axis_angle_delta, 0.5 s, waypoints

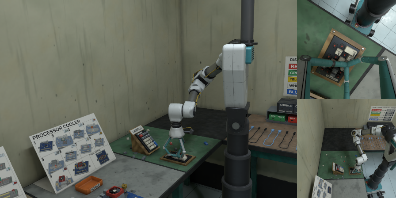R 330 -82 6, 0 0 -100, 18 98 0, 0, tips 0 -5 166, 6 4 167, -5 4 167. Base. Camera -156 1266 724, 42 -88 -24, -91 -42 -6

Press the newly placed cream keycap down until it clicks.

position: 0.0 0.0 0.4; rotation: -0.32 0.36 0.88 0.4; thumb: 0.0 0.6 -0.2; index: -0.8 -0.5 -0.4; middle: 0.8 -0.5 -0.4
base: 0.0 -0.1 0.0
